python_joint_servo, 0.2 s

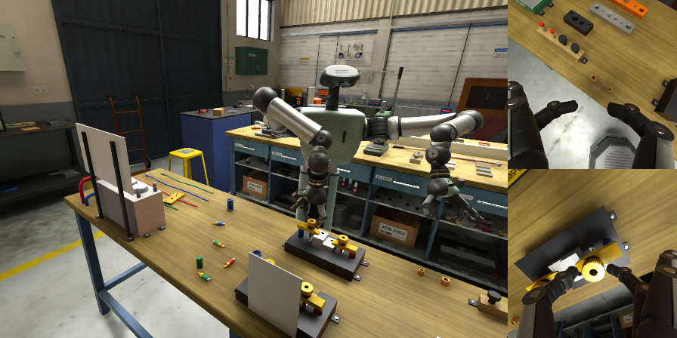R joints 121 17 -128 97 -59 25 -46, 553 -104 129, 1 0 -100, -83 -56 -1, 42, tips 0 -31 145, 23 99 132, 0 29 146, -23 97 134. L joints 123 65 -119 120 -65 -16 -126, 587 334 189, 57 2 -82, 4 -100 0, 39, tips 0 30 129, 23 -101 131, 0 -28 131, -23 -103 129. Torso joints 717. Base. Camera 1435 -231 655, -93 -11 -35, -12 99 2
right.servo_j([2.111, 0.295, -2.229, 1.697, -1.024, 0.438, -0.807])
right.gripper.move(0.042)
right.move_thumb(0.000, -0.031, 0.145)
right.move_index(0.023, 0.099, 0.132)
right.move_middle(0.000, 0.029, 0.146)
right.move_ring(-0.023, 0.097, 0.134)
left.servo_j([2.147, 1.131, -2.072, 2.096, -1.129, -0.281, -2.200])
left.gripper.move(0.039)
left.move_thumb(0.000, 0.030, 0.129)
left.move_index(0.023, -0.101, 0.131)
left.move_middle(0.000, -0.028, 0.131)
left.move_ring(-0.023, -0.103, 0.129)
torso.move(0.717)
base.move(0.000, 0.000, 0.000)

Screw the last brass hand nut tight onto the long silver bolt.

right.servo_j([2.111, 0.291, -2.233, 1.691, -1.025, 0.441, -1.272])
right.move_thumb(0.000, -0.032, 0.145)
right.move_index(0.023, 0.102, 0.129)
right.move_ring(-0.023, 0.102, 0.129)
left.servo_j([2.146, 1.130, -2.072, 2.095, -1.129, -0.281, -2.199])
left.gripper.move(0.040)
left.move_index(0.023, -0.103, 0.128)
left.move_middle(0.000, -0.027, 0.131)
